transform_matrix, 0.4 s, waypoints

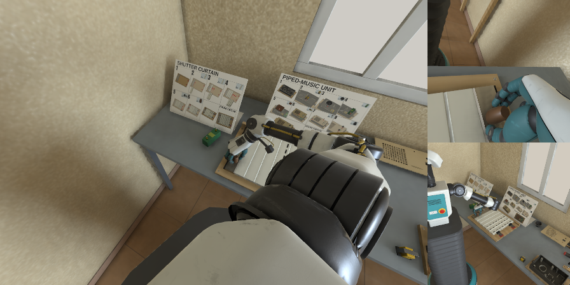R 285 -412 826, 0 0 -100, 41 91 0, 29, tips 15 25 124, 23 69 125, 6 69 125, -10 40 66, -21 39 59. Base. Head -42 54. Camera 44 -55 1542, 44 -39 -81, -67 -74 0
matrix: -0.912 0.411 0.005 0.285 0.411 0.912 -0.005 -0.412 -0.006 -0.002 -1.000 0.826; gripper: 0.029; thumb: 0.015 0.025 0.124; index: 0.023 0.069 0.125; middle: 0.006 0.069 0.125; ring: -0.010 0.040 0.066; little: -0.021 0.039 0.059
base: 0.000 0.000 0.000
head: -0.732 0.944

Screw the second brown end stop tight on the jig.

matrix: -0.941 -0.340 0.004 0.286 -0.340 0.941 0.000 -0.412 -0.004 -0.001 -1.000 0.826; thumb: 0.015 0.024 0.124
